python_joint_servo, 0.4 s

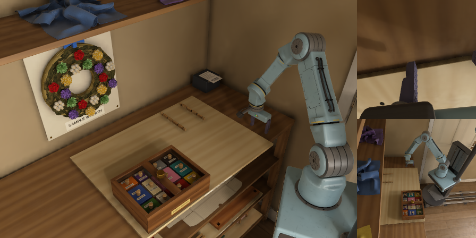R joints 60 41 16 114 -32 32 82, 371 -345 38, -1 0 -100, -89 45 1, 72. Torso joints 530. Camera 243 956 1015, 29 -74 -60, -93 -37 0
arm.servo_j([1.044, 0.724, 0.279, 1.993, -0.552, 0.566, 1.428])
arm.gripper.move(0.072)
torso.move(0.530)

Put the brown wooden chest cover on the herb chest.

arm.servo_j([0.998, 0.763, 0.243, 2.006, -0.548, 0.497, 1.480])
